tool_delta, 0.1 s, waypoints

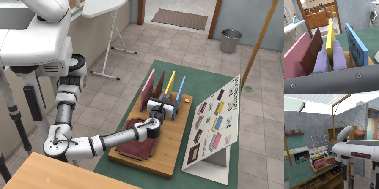R 151 733 873, 31 -2 95, 95 0 -31, 8. Camera 916, 4 65 76, 100 -6 0

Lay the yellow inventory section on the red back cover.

R515500482499501500492
